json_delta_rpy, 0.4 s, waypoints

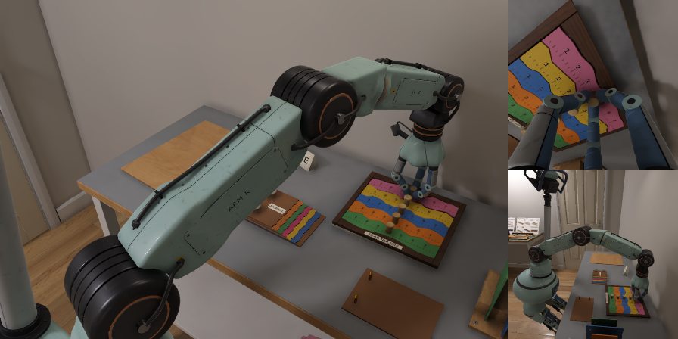R 612 -195 33, -1 -2 -100, 51 -86 1, 8, tips 0 -12 146, 11 6 145, -9 6 146. Base. Camera -214 -358 665, 64 48 -60, 59 -81 -2

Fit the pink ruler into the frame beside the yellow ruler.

{"arm": {"position": {"x": -0.2, "y": 0.1, "z": -1.1}, "rotation": {"roll": -0.1, "pitch": -0.1, "yaw": 0.0}, "grip": 0.07, "thumb": {"thumb_x": 0.0, "thumb_y": -2.1, "thumb_z": 0.0}, "index": {"index_x": 2.1, "index_y": 1.1, "index_z": 0.0}, "middle": {"middle_x": -2.2, "middle_y": 1.0, "middle_z": 0.1}}, "base": {"forward": 0.0, "left": -0.1, "turn_left": 0.0}}
